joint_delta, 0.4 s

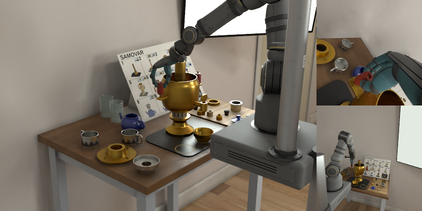R joints -120 -17 -114 122 -8 13 -14, 491 60 227, 4 3 -100, 94 35 4, 17, tips 12 25 104, 20 54 105, 5 55 105. Torso joints 566. Base. Camera -581 1220 730, 64 -68 -35, -73 -68 -1

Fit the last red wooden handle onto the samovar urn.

R454489452509478472516485t502512496i499493498m500493497 B500500500
